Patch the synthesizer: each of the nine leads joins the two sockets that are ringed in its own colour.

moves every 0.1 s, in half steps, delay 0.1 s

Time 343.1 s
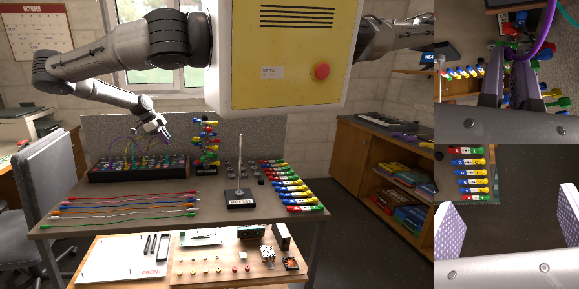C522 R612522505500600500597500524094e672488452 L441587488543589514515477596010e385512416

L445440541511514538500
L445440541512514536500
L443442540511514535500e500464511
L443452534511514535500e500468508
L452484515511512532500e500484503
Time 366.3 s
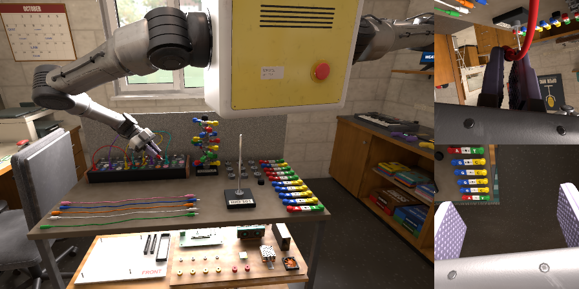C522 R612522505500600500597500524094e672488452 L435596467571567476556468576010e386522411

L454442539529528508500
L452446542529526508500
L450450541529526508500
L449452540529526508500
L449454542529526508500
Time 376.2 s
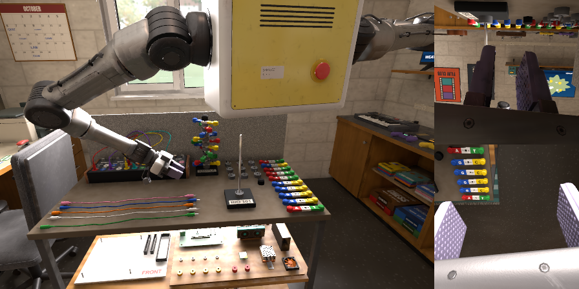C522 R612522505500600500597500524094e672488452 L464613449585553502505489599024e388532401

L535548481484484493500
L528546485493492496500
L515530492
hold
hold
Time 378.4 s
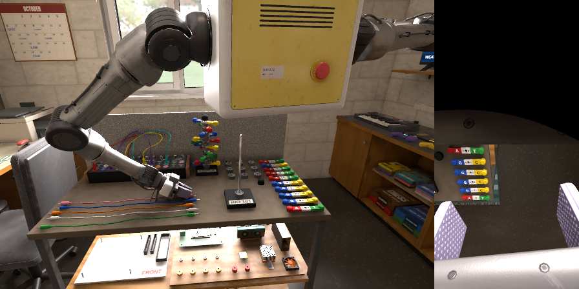C522 R612522505500600500597500524094e672488452 L470633445587549506493500600010e397548400

hold
L493474499503504506500
L486446503507508510500
L481430512513514515500
L484438517518520519500
L488444522520524522500
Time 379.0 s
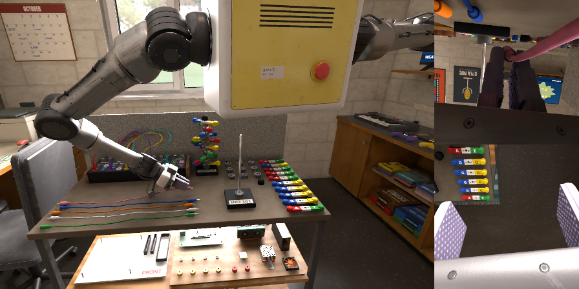C522 R612522505500600500597500524094e672488452 L468622446583556503501493600010e392541401

L488450527522526523500
L487452532522526523500
L487456534522524523500
L488460539522524523500
L487464540522524523500
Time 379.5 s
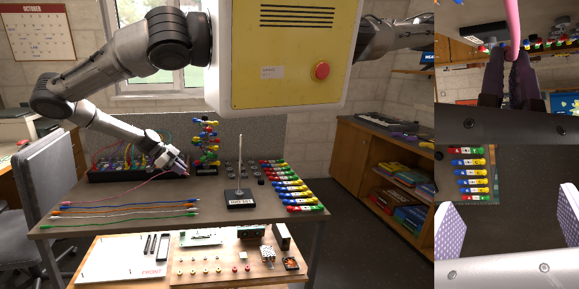C522 R612522505500600500597500524094e672488452 L465610454570572499526476594010e387528408

L488466541522526523500
L490468543523524525500
L491472544522524526500
L490474546521524525500
L490474546522524523500
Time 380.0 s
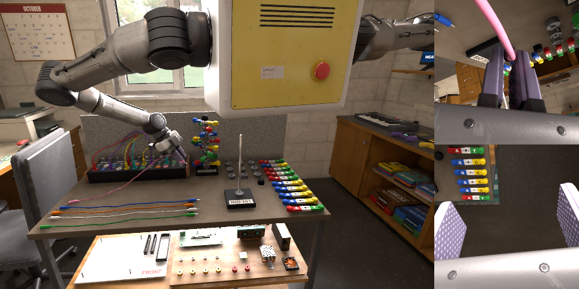C522 R612522505500600500597500524094e672488452 L462602465552585502551467579010e387520415

L490476546522524523500
L491476544523524525500
L490478546523524525500
L491476544522524523500
L491478544521524525500
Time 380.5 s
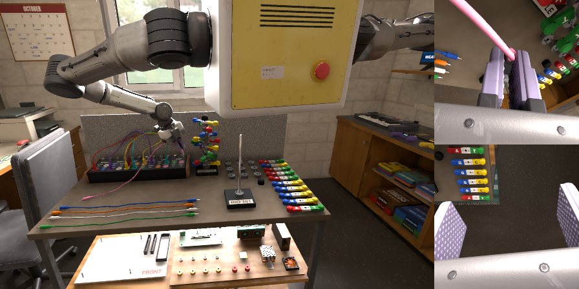C522 R612522505500600500597500524094e672488452 L459596477534593511574466558010e389516423

L491478544522526526500
L490480543523526525500e509482528
L490482543522524523500
L489486544522524523500
L490496546522524523500
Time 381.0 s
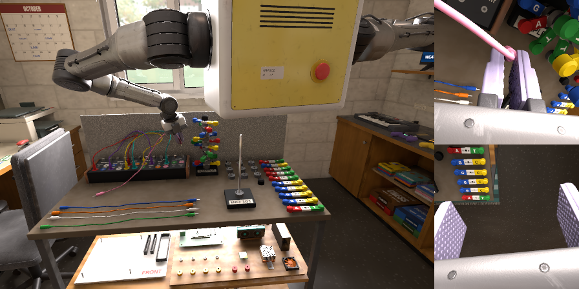C522 R612522505500600500597500524094e672488452 L457590488518595524591475534010e391512430

L490508543523524525500
L491524536523524525500
L495536526522524523500
L502550516522524523500
L502560507520522522500e517538511
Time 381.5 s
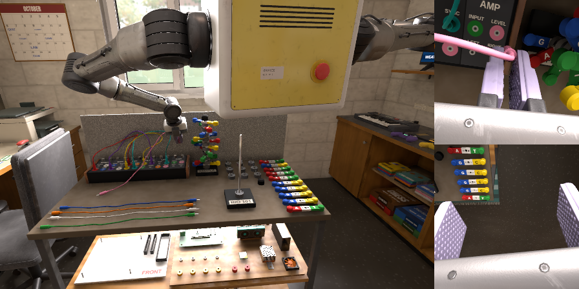C522 R612522505500600500597500524094e672488452 L455595498504591541599491509010e395514435

L501572501515516517500e519542509
L500576500507510510500e520546505
L501568499503504503500e517542502
L500548497
L499524499
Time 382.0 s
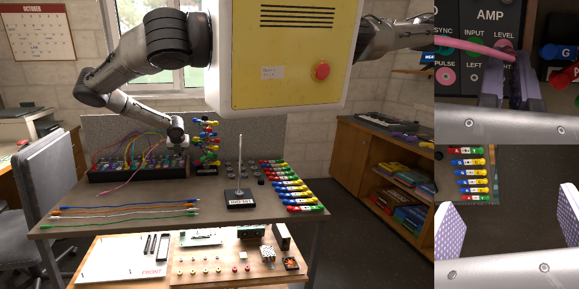C522 R612522505500600500597500524094e672488452 L455613498500587549600501498010e400525437

hold
hold
L500500500
hold
hold
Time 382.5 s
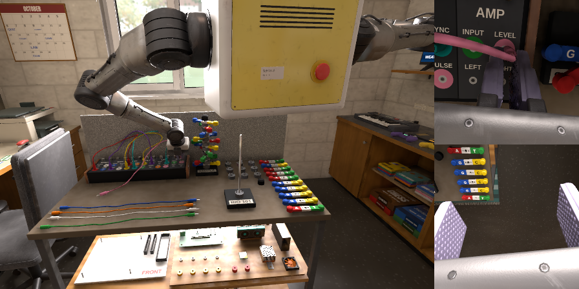C522 R612522505500600500597500524094e672488452 L455615498500587549600501498010e400527437

L499504499
L497508497
L499512499
L500512500
L500512500
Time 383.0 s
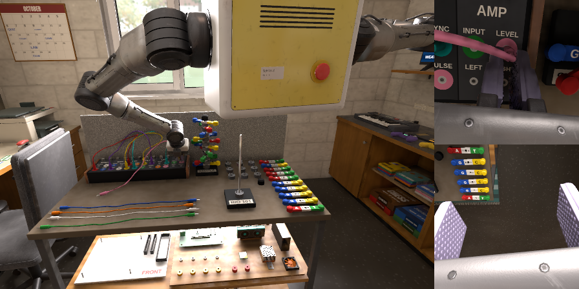C522 R612522505500600500597500524094e672488452 L455616498500587549600501499010e400528436

L500512500
L500516497499500501500
L498522496
L498522493496500502500
L498526490494500500500
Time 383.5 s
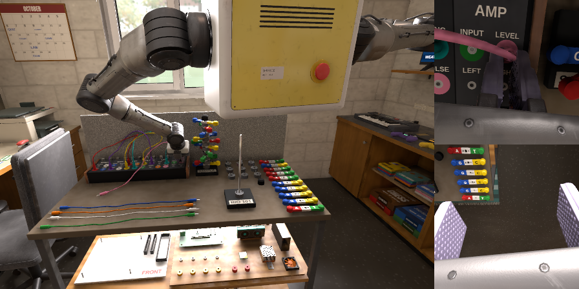C522 R612522505500600500597500524094e672488452 L455619498500587550600501498010e401530436

L497530489
L498530487493500502500
hold
hold
hold
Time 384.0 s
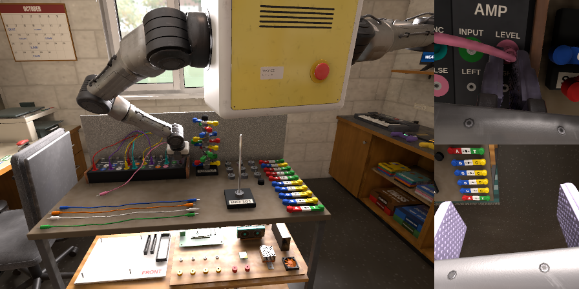C522 R612522505500600500597500524094e672488452 L455620498500587549600501498010e402531436

L498514493494498500500
L498506496497498500500
L499502499500500500500e502494507
L500498500500500500511e502492507
hold
hold
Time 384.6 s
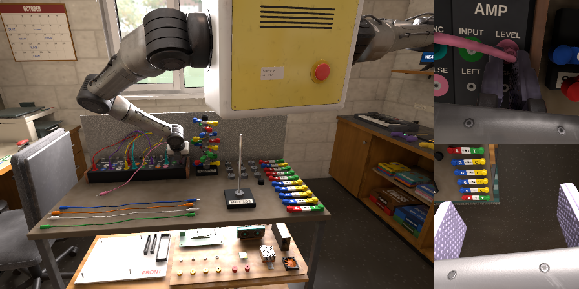C522 R612522505500600500597500524094e672488452 L455620498500587549600500498010e402530437

hold
hold
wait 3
L500470494500500500521
L500436489499500501500
L498412487492506506500
